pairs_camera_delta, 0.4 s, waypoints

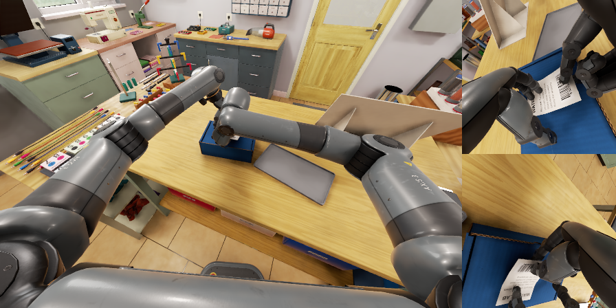R -10 -70 647, 15 -9 98, -64 75 17, 0, tips 17 39 123, 24 52 125, 6 45 64, -14 43 56. L -24 -122 700, -15 69 71, -99 -7 -13, 71, tips 17 -2 124, 28 -91 125, 6 -88 124, -17 -92 121. Base. Head 4 50. Camera 564, 0 -64 -77

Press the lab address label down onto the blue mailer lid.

R: position x=+0 y=-1 z=+2 rotation rx=-0.2 ry=+0.0 rz=+0.0 grip=+7 thumb thumb_x=+1 thumb_y=-8 thumb_z=+0 index index_x=+1 index_y=+13 index_z=-1 middle middle_x=+0 middle_y=-1 middle_z=+6 ring ring_x=+0 ring_y=-1 ring_z=+5 | L: position x=-4 y=+8 z=+9 rotation rx=-1.2 ry=-1.4 rz=+1.0 grip=+6 thumb thumb_x=+0 thumb_y=-1 thumb_z=+0 index index_x=+0 index_y=+0 index_z=+0 middle middle_x=+0 middle_y=-12 middle_z=+3 ring ring_x=+0 ring_y=+1 ring_z=+0 | base forward=+0 left=+0 turn_left=+0.0
